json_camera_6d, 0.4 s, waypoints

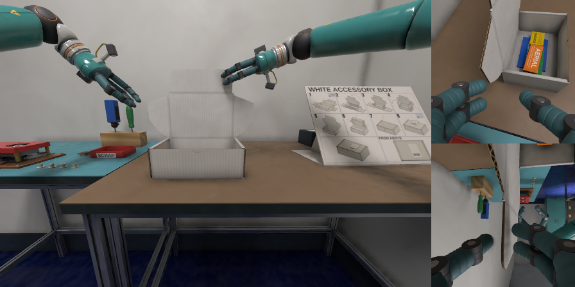R 39 -210 467, -92 31 24, -16 28 -95, 21, tips 0 -20 145, 12 18 147, -12 19 146. L -257 -128 436, 64 66 39, 22 34 -92, 36, tips 0 27 146, 12 -26 146, -12 -26 146. Base. Head 0 12. Camera 967, 0 -98 -21
{"right": {"position": [0.039, -0.210, 0.467], "rotation": [0.359, 0.911, 0.205, -0.160, 0.276, -0.948], "gripper": 0.021, "thumb": [0.000, -0.020, 0.145], "index": [0.012, 0.018, 0.147], "middle": [-0.012, 0.019, 0.146]}, "left": {"position": [-0.257, -0.128, 0.436], "rotation": [0.734, -0.675, -0.075, 0.216, 0.336, -0.917], "gripper": 0.036, "thumb": [0.000, 0.027, 0.146], "index": [0.012, -0.026, 0.146], "middle": [-0.012, -0.026, 0.146]}, "base": [0.000, 0.000, 0.000], "head": [-0.001, 0.212]}

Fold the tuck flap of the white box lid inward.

{"right": {"position": [0.040, -0.210, 0.467], "rotation": [0.361, 0.908, 0.211, -0.158, 0.283, -0.946], "gripper": 0.009, "thumb": [0.000, -0.014, 0.145], "index": [0.012, 0.012, 0.147], "middle": [-0.012, 0.012, 0.147]}, "left": {"position": [-0.241, -0.130, 0.465], "rotation": [0.724, -0.678, -0.126, 0.191, 0.372, -0.908], "gripper": 0.036, "thumb": [0.000, 0.027, 0.146], "index": [0.012, -0.026, 0.146], "middle": [-0.012, -0.026, 0.146]}, "base": [0.001, 0.000, 0.000], "head": [-0.004, 0.214]}
